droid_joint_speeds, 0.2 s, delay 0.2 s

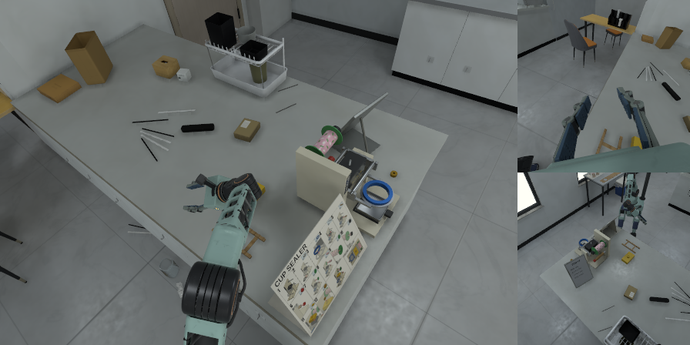R joints 25 27 25 95 53 60 47, 590 174 388, 20 81 -55, 93 1 36, 62. Torso joints 372. Base. Camera 55 -240 1243, 60 18 -78, 15 -98 -11

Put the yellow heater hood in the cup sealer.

[0.01, -0.01, 0.00, 0.01, 0.01, 0.01, -0.01, 0.55, 0.000, 0.063, 0.096, 0.00]
